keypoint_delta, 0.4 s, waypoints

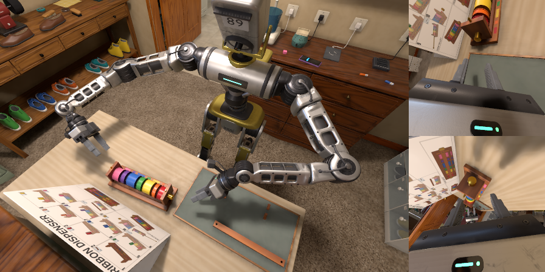R -420 687 426, 60 61 -52, 4 62 78, 60. L -19 715 245, -76 63 -17, 34 60 72, 38. Base. Camera 799, 1 81 59, 100 -1 0

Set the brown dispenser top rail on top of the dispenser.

R514475529533474517471506467 L555473460533523526527545514 B500500500
